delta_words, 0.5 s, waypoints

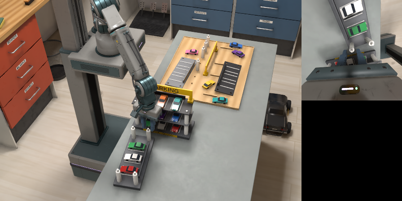R -55 1119 1062, 0 100 -1, -88 0 47, 30. Base. Camera 2041, -3 67 74, 100 4 0

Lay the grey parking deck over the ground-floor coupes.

R right 18 up 130 away 42 ccw 1 close 10 B500500500
